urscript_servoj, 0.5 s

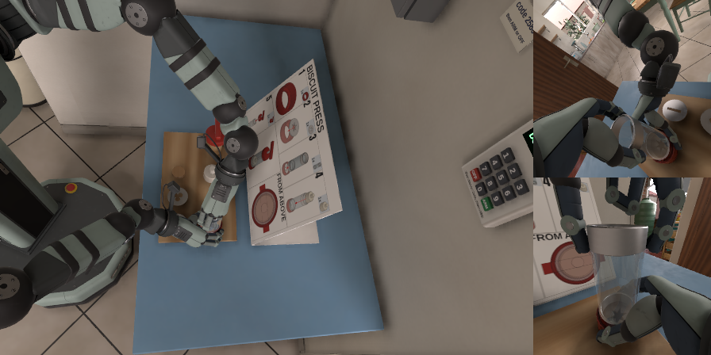R joints 77 9 66 83 13 52 0, 579 89 25, 33 67 -66, 89 -45 0, 55, tips 12 1 105, 20 68 105, 5 70 105, -8 36 47. L joints 116 10 16 70 -26 -44 -71, 572 83 131, -1 0 -100, -4 100 0, 54, tips 12 -5 104, 20 -70 105, 5 -72 106, -8 -35 48. Torso joints 772. Base. Camera 650 -200 917, 1 48 -88, 91 35 20
servoj([1.3439, 0.1633, 1.1503, 1.4562, 0.2211, 0.9043, -0.0071]) # right
rq_move(81) # right
set_thumb([0.012, 0.001, 0.105]) # right
set_index([0.020, 0.068, 0.105]) # right
set_middle([0.005, 0.070, 0.105]) # right
set_ring([-0.008, 0.036, 0.047]) # right
servoj([2.0215, 0.1749, 0.2714, 1.2223, -0.4560, -0.7608, -1.2348]) # left
rq_move(85) # left
set_thumb([0.012, -0.005, 0.104]) # left
set_index([0.020, -0.070, 0.105]) # left
set_middle([0.005, -0.072, 0.106]) # left
set_ring([-0.008, -0.035, 0.048]) # left
set_torso([0.772])
set_base([0.000, 0.000, 0.0000])

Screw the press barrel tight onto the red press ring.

servoj([1.3405, 0.1598, 1.1498, 1.4455, 0.2199, 0.8965, -0.0073]) # right
rq_move(128) # right
set_thumb([0.013, 0.033, 0.102]) # right
set_index([0.018, 0.050, 0.101]) # right
set_middle([0.004, 0.054, 0.102]) # right
set_ring([-0.008, 0.037, 0.047]) # right
servoj([2.2440, 0.1137, 0.3683, 1.7112, 0.1116, 0.0309, -0.4420]) # left
rq_move(58) # left
set_thumb([0.013, -0.001, 0.104]) # left
set_index([0.020, -0.076, 0.105]) # left
set_middle([0.005, -0.077, 0.106]) # left
set_ring([-0.008, -0.034, 0.054]) # left
set_base([0.000, 0.000, 0.0004])
